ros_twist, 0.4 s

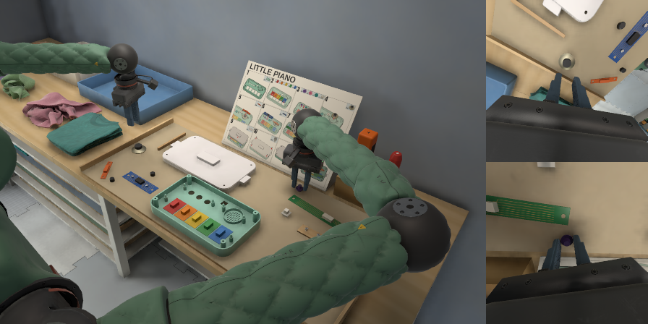R 848 -100 32, 0 0 -100, -31 95 0, 25. L 644 432 129, 0 0 -100, -93 -38 0, 22. Camera 33 -596 802, 60 54 -59, 67 -74 1

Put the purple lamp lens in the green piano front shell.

right_twist: {linear: {x: 0.000, y: 0.000, z: 0.000}, angular: {x: 0.00, y: 0.00, z: 0.02}}
right_gripper: {position: 0.000}
left_twist: {linear: {x: 0.000, y: 0.000, z: 0.000}, angular: {x: 0.00, y: 0.00, z: 0.00}}
left_gripper: {position: 0.022}
